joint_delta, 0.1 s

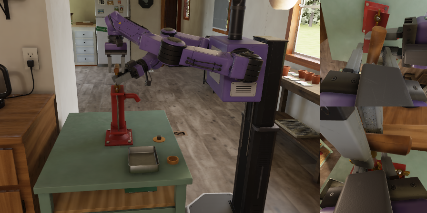R joints 102 35 72 117 -142 -59 105, 582 10 294, 83 42 -37, 45 -89 0, 34. L joints 100 5 100 55 -39 -133 15, 580 9 340, 0 0 -100, -100 -8 0, 46. Torso joints 728. Base. Camera 453 1287 616, -5 -94 -33, -100 5 2

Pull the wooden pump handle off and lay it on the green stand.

R500499500498500501500500 L500500500499500500500460 B500500500
